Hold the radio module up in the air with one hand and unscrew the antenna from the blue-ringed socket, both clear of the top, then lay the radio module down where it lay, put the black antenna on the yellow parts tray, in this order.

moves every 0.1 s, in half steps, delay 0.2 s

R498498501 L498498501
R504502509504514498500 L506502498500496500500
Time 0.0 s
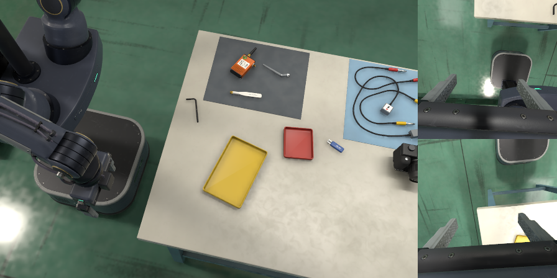C565 R440727319500600500525500597110e372646351 L459721489500600500475500403110e385646508

R512506523512536497500 L518508490500490500500
R524510540524562496500 L534516483500482500500
R535514557534586498500 L551520476500474500500
R544516566543596503500 L565526470500470500500
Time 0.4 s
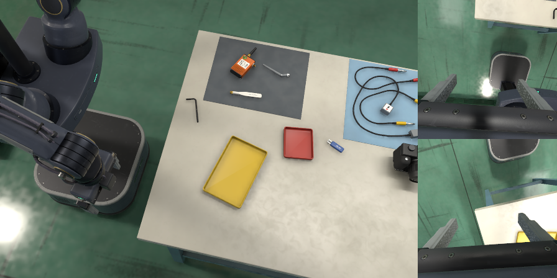C565 R443728324503600509548491587110e374646351 L463723487500600500482500402110e390645507

R548518575549600507500 L576532465499470498500
R548518575551598513500 L585536459499470498500
R548516575554594520500 L586536458499470498500
R547514573559590527500 L586536458499470498500
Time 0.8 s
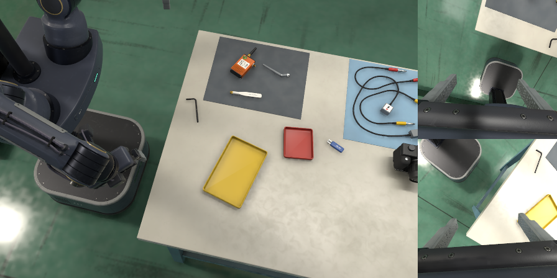C565 R453732339513592536593476528110e381647350 L479729480499600500504500400110e409646504

R548514575563588534460 L588538457499470498500
R548514575565582539460 L592538456500470500500
R547514573567576543460 L588536457500470500500
R547512573570572550460 L588536457499470498500
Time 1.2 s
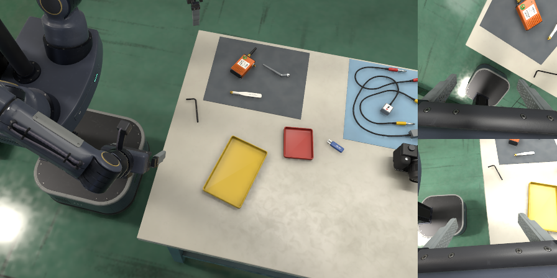C565 R464735354525575561592502460104e390650349 L499737471499600500526500403110e430652496

R546510571571564554460 L586536458501470497470
R546510571573558558460 L588538457501470497500
R547512569575552561470 L588538457499470498500
R545510568578544564500 L584540462499470498500
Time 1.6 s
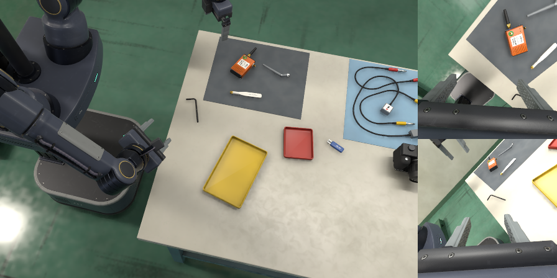C565 R475738369535550580552560440046e402656347 L518746462499600501547501412110e448663486

R545510570581538567500 L578546464499470498500
R543510564578530569500 L562550471499470498500
R539508559577522571500e565558498 L540550481499470498500
R532506549567514565500 L522546490499474498500
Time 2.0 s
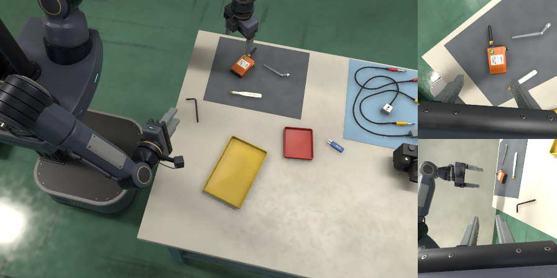C565 R485741383542519589498598480030e415666345 L534756454499600500565501424080e461678475

R522504536551508552500 L507534497499480498500
R511500521532504534500 L500520500499486498500
R503498507513502514500
R498498501503500503500 L498500501
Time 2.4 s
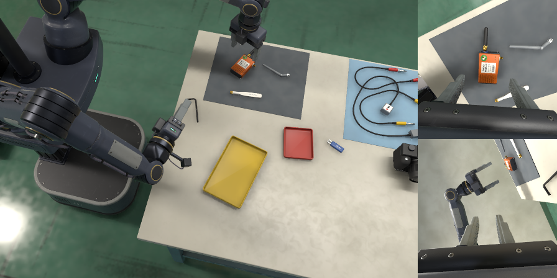C565 R490742392544501590460590519030e423675345 L538764452500600500577500436080e464684473

hold
hold
hold
L496498502
R496498502 L496496502
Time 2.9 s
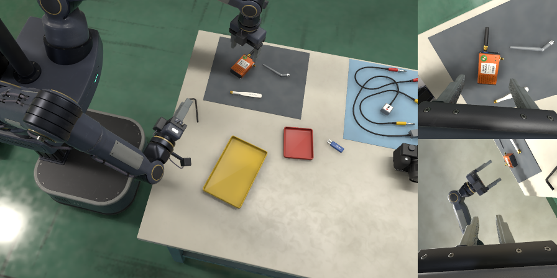C565 R491742392544500590459589520030e424675344 L538764452500600499577500436080e465684473

L496496502
hold
hold
L497502499
L498514501
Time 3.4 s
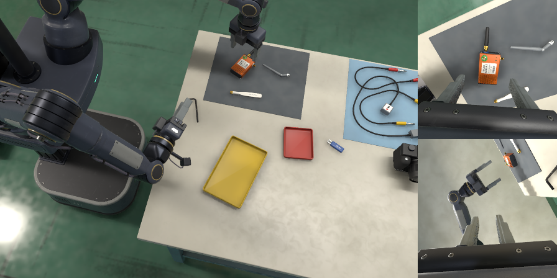C565 R490742392544500590459589520030e424675344 L537764452500600499577500436080e464683473

L501532502
L503552503502500499500
L505564502
L501562502
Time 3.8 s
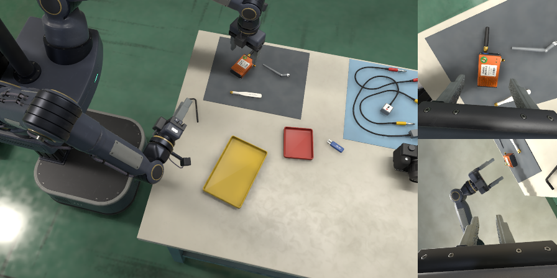C565 R490742392544500590459589520030e424675344 L538770453500600500577500436080e466686473

L498554501500500500500
L497538499
L498526501
L498512501
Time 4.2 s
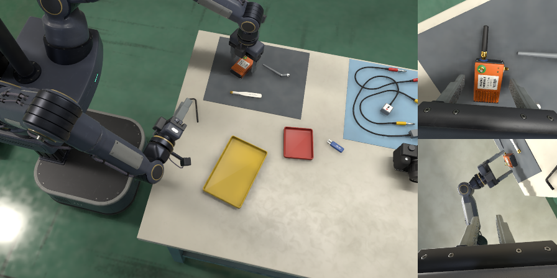C565 R490742392544500590459589520030e424675344 L538782453500600500577500436080e469692472

hold
hold
L498498501500500500460
L498498501500500500460
L498500501500500500460
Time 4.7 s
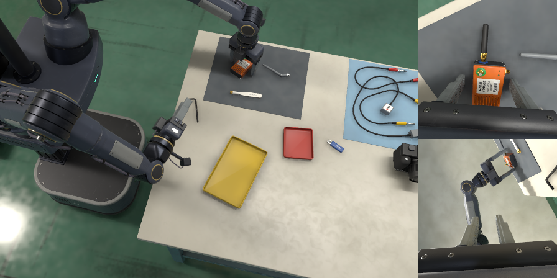C565 R490742392544500590459589520030e424675344 L539784453500600500577500436080e469693472

L498500501500500500460
L498498501500500500460
L496498502500500500460
L498498501500500500490
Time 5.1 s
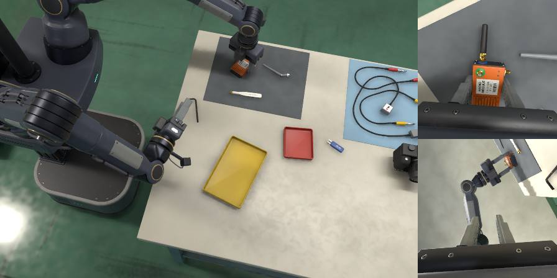C565 R490742392544500590459589520030e424675344 L539784453500600500577500436049e469694472

L498498501500500500490
L498498501500500500490
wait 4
R499498503 L498486501
R501498506 L497472499
R501496508 L495454498
R502496510 L492446497499504498500
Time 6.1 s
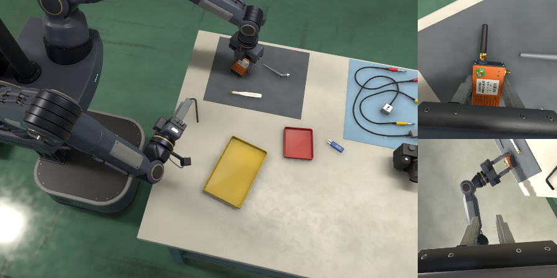C565 R491742392544500590459589520030e424675345 L539781453500600500577501436049e469692472

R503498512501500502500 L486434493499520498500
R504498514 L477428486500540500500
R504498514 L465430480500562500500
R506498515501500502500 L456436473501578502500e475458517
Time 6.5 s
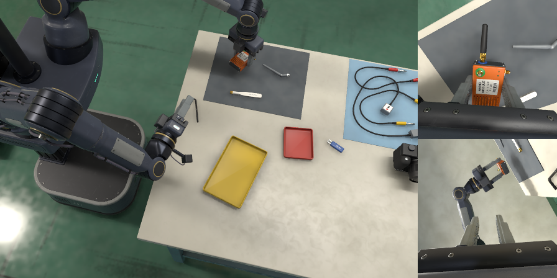C565 R492742395544500590458589521030e424675346 L536769451501600500567500425049e465684473

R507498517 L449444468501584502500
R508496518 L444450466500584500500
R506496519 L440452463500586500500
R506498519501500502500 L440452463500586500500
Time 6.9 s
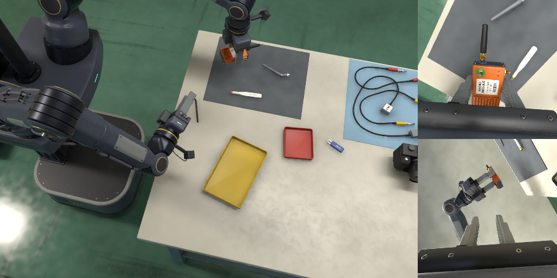C565 R494741398544500590457588521030e425675347 L526757444500600500513500401049e458673477

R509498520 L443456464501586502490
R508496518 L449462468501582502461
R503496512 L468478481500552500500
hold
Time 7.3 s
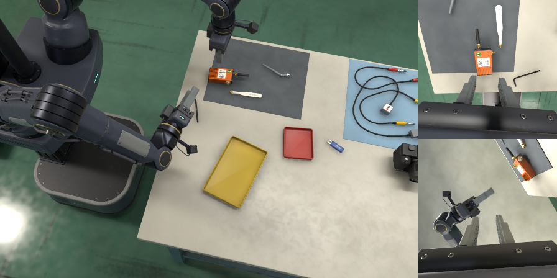C565 R495741402544500590457588521030e426675348 L516748438500600500458500409039e453667479

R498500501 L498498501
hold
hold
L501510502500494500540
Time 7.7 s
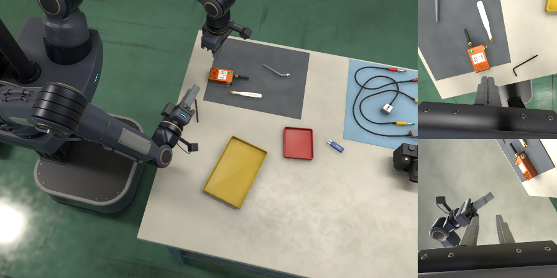C565 R496741402544500590457588521030e427675349 L513747436500600500446500416000e451666480

L504522505500488500540
L508538509500482500540
L512548512500476500540
L515558513500472500540
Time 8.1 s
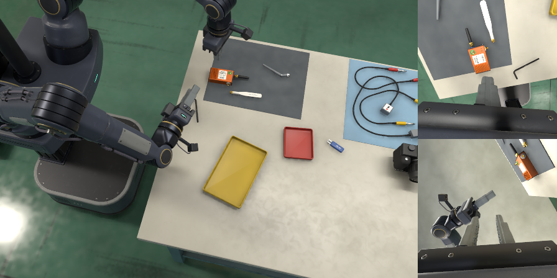C565 R496741402544500590457588521030e427675349 L514751437500600500452500412000e453667479

L516560513500470500540
L516558513500470500540
L513548510500476500540
L508536508500482500500
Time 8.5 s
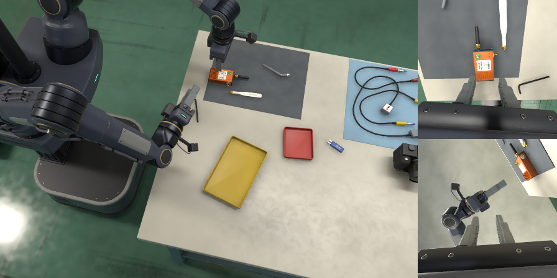C565 R496741402544500590457588521030e426675349 L518764440500600500472500404055e457673477

L505528507499488498500
L502528504499494498500
L499536503
L498548501
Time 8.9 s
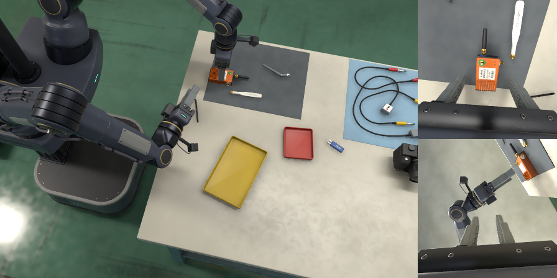C565 R496741402544500590457588521030e426675349 L520771441500600500481500402080e460676476

L498552501
L497542499
L497530499
L498514501
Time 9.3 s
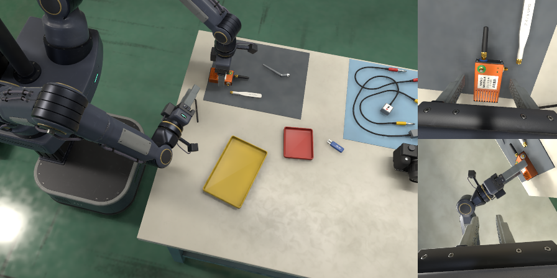C565 R496741402544500590457588521030e426675349 L520781441500600500481500402080e463681475

hold
hold
L498498501500500500460
L498498501500500500460
L498500501500500500460
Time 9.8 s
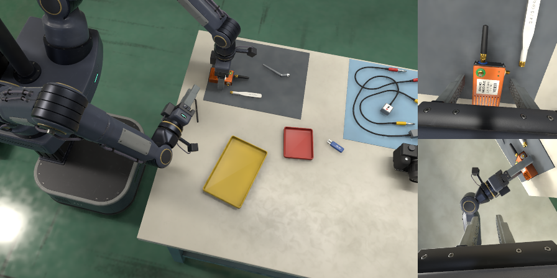C565 R496741402544500590457588521030e426675349 L520783441500600500481500402080e463682475

L498500501500500500460
L498498501500500500460
L498498501500500500460
L498498501500500500490
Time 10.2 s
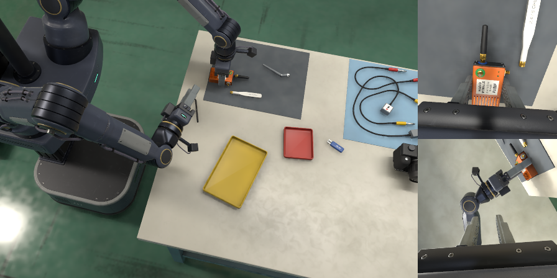C565 R496741402544500590457588521030e426675349 L520784441500600500481500402049e463682475

L498498501500500500490
L498498501500500500490
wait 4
R499498503 L497482499
R500498504 L497462499
R501498506 L495440498
R501498506 L492424497499502498500
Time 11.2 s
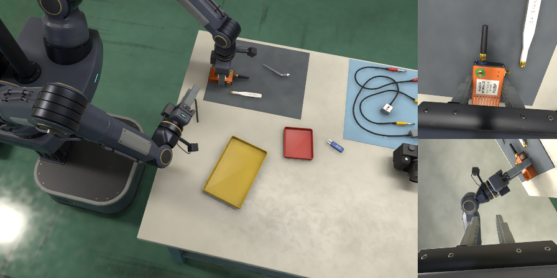C565 R496741403544500590457588521030e427675349 L520782441500600500481500402049e462680475

R501498506 L484412489500518500500
R501498506501500502500 L476404484500538500500
R501498508 L467406479500560500500
R501498508 L461412475500574500500
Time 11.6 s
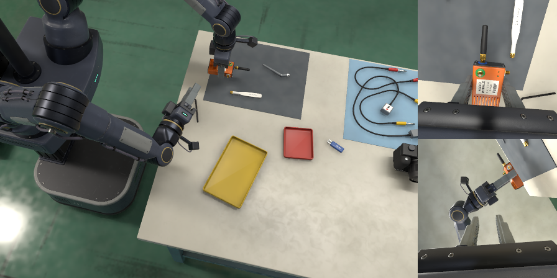C565 R496741404544500590457588521030e427675350 L518765439500600500473500404049e456671477

R502498510 L461422475502582499500
R501498508 L467434479502582499500
R503498507 L473450483501582502500e494494516
R503498507 L480466489501582502500e503502516
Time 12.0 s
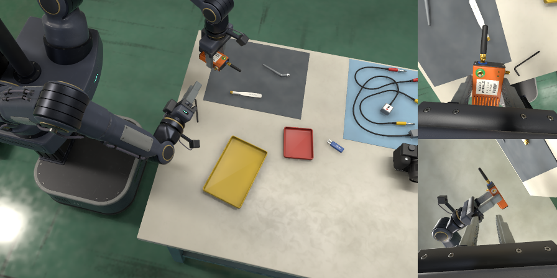C565 R497741406544500590456587522030e427676350 L511748435501600500427501432049e450665480

R501498508501500502500 L489484496500582500500
R501498506 L495494498500584500500
R500498504 L498498501500582500500
R500498504 L498498501500580500500
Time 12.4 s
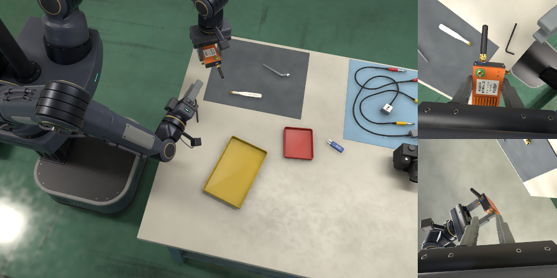C565 R498741407544500590455587522030e428676351 L507742432500600500401500485049e451665484

R500496504 L498498501500564500500
L497498499500550500500
R499498503 L498498501499528498500
R498500501
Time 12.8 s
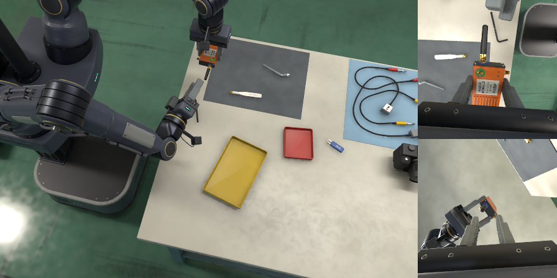C565 R499740408544500590455587522030e428676351 L508742432500600500407500537049e452667486

hold
L497498499
hold
hold
R505498515500500500491
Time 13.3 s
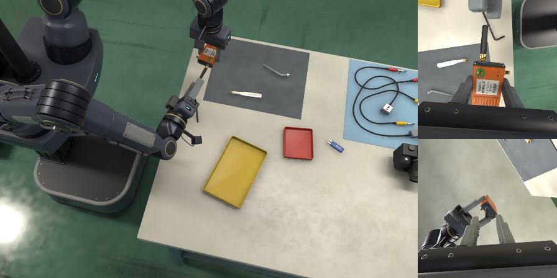C565 R499741408544500590455587522030e428676351 L508742432500600500410501544049e452667486

R514496533
R520496546
R521498548
R517500539
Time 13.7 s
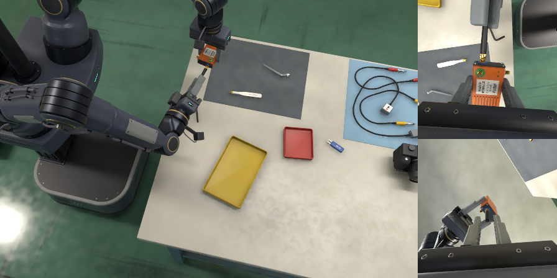C565 R502740414544500590455587522021e430677354 L508742432500600500410501544049e452667486

R511498526
R505498511
hold
hold
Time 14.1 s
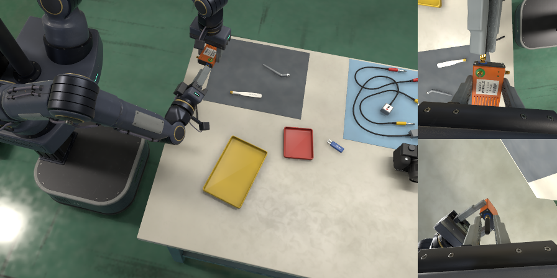C565 R505740420544500590455587522021e432678357 L508742432500600500410501544049e452667486

R496498500500500500479
R496498502
R498498501
hold
hold
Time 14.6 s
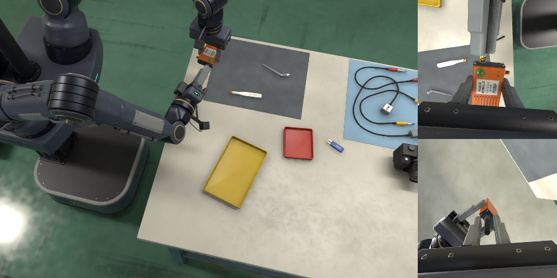C565 R504740420544500590455587522021e432678357 L508742432500600500410501544049e452667486

hold
hold
hold
R498498501480500459500e502500510
R498498501460500417500
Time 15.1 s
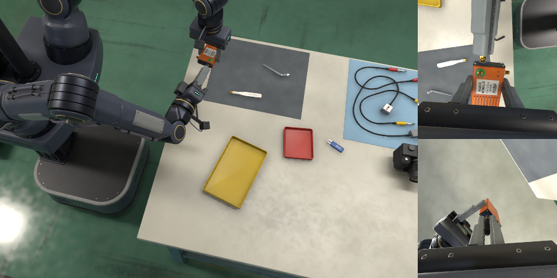C565 R505740420544500590455587522009e432678357 L508742432500600500410501544049e452667486

R498498501453500401500
R498498501451500397500e504500509
R497498499452500399500
R498498501449500398500 L497498499501500502500
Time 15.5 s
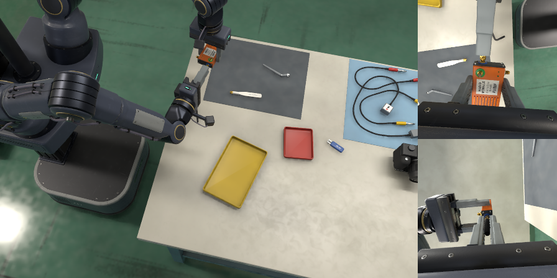C565 R505740420544500590518598491008e432677359 L508742432501600500410501544049e452667486

R498498501450500400500e502500510
R498498501451500397500
R496498502451500397500
R498498501452500399500e503500512
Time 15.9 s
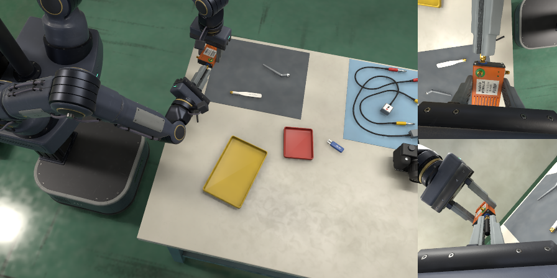C565 R505740420544500590577552462008e432677360 L508742432500600500410500544049e452667486

R498498501449500398500
R498498501451500401500 L498498501
R498498501452500399500e503500512
R498498501452500399500
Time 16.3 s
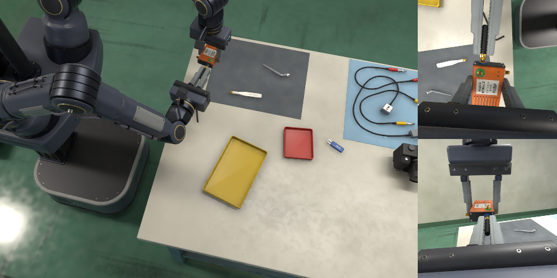C565 R505740420544500590586473458008e432677362 L508742432500600500410500544049e452667486

R498498501449500398500
R498498501450500400500e503498512
R497498499452500399500
R497498499451500397500
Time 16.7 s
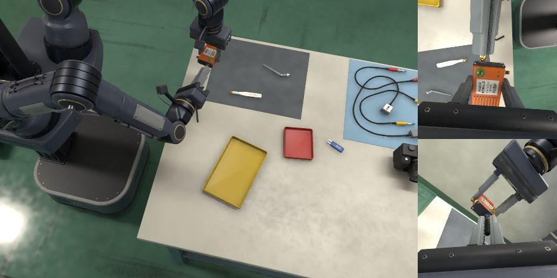C565 R505740420544500590542411480008e433676364 L508742432500600500410500544049e452667486

R497498499449500398500e502500514
R496498500451500401500
R496498500452500399500
R497498497452500399500e505502515
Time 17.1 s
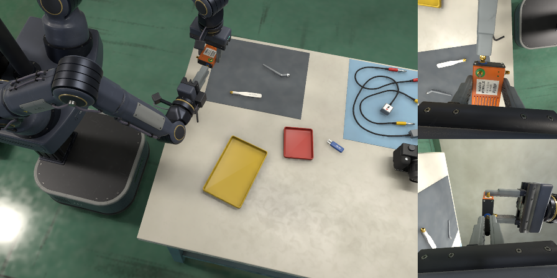C565 R505740420544501590470406515008e433676367 L508742432500600500410500544049e452667486

R497498497450500400500
R497498497449500398500
R497498497452500399500e504502514
R496500495455500406500
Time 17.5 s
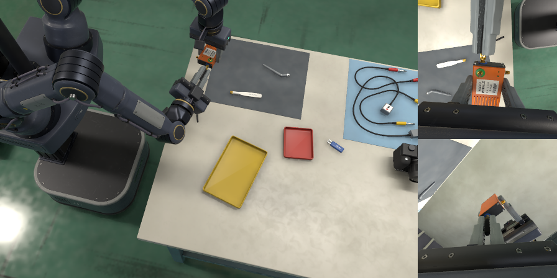C565 R504740419544500590418460541008e433675370 L507742432500600500410500544049e452667486

R497500497472500440500
hold
R497498497498500496500 L499498503
hold
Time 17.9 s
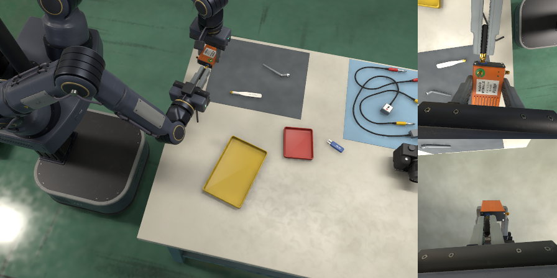C565 R504740419544500590411510544008e434676372 L507742432500600500410500544049e452667486

R497498497500500500510
hold
hold
R497498497
